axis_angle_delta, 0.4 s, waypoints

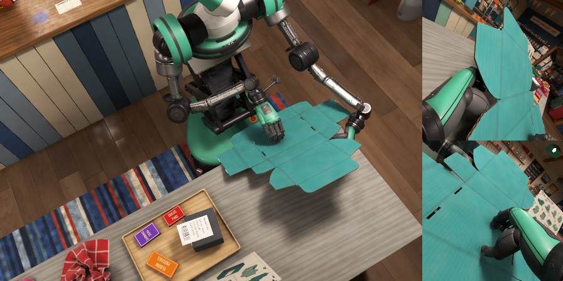R 470 4 880, 41 -1 -91, 91 -5 41, 51, tips 17 14 125, 21 80 125, 4 81 125, -12 82 122, -28 84 109. L 653 95 930, -27 -94 -23, -96 27 3, 45, tips 13 -17 124, 21 -77 126, 4 -78 125, -12 -78 122, -27 -80 109. Base. Camera 1086 -487 2395, -43 15 -89, 49 87 -9

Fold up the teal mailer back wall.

right position: 0.5 -0.1 -0.9; rotation: 0.02 1.00 0.02 15.2; gripper: 5.5; thumb: -0.2 -0.2 0.0; index: 0.1 0.1 0.1; middle: 0.0 0.2 0.1; ring: 0.0 0.0 0.0; little: 0.0 -0.1 0.0
left position: 0.4 -0.1 -1.4; rotation: 0.43 -0.88 -0.20 3.8; gripper: 4.7; thumb: 0.3 0.2 0.0; index: 0.0 0.0 0.0; middle: 0.0 0.0 0.0; ring: 0.0 0.0 0.0
base: 0.0 0.0 0.0
